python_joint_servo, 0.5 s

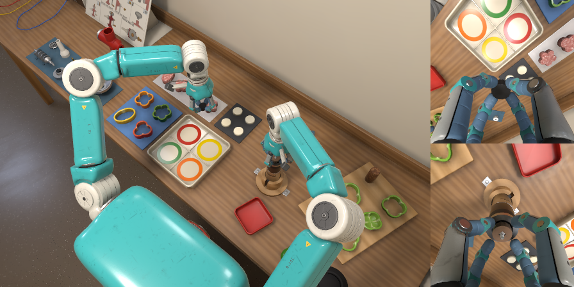R joints 128 35 -102 78 131 -81 -30, 474 -42 184, 0 1 -100, 0 100 1, 33, tips 0 -22 123, 25 0 123, 0 25 123, -25 0 123. L joints 144 61 -122 92 -43 83 133, 453 231 250, 1 1 -100, -2 100 0, 20, tips 0 15 123, 17 0 123, 0 -18 123, -16 0 123. Torso joints 349. Base. Camera -12 -283 1166, 36 37 -86, 64 -77 -6
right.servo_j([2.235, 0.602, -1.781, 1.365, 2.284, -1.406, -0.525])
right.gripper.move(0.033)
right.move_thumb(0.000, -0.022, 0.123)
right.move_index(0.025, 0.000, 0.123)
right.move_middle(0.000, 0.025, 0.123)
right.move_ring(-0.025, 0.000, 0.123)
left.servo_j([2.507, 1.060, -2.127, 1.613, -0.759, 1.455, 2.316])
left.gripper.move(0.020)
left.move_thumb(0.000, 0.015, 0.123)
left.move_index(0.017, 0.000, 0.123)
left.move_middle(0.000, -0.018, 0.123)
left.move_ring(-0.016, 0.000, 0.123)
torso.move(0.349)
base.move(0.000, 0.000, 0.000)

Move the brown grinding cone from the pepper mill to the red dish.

right.servo_j([2.232, 0.601, -1.781, 1.369, 2.281, -1.402, -0.523])
right.gripper.move(0.017)
right.move_thumb(0.000, -0.013, 0.123)
right.move_index(0.016, 0.000, 0.123)
right.move_middle(0.000, 0.016, 0.123)
right.move_ring(-0.016, 0.000, 0.123)
left.gripper.move(0.005)
left.move_thumb(0.000, 0.006, 0.118)
left.move_index(0.003, -0.001, 0.116)
left.move_middle(0.002, -0.002, 0.115)
left.move_ring(-0.003, -0.001, 0.116)
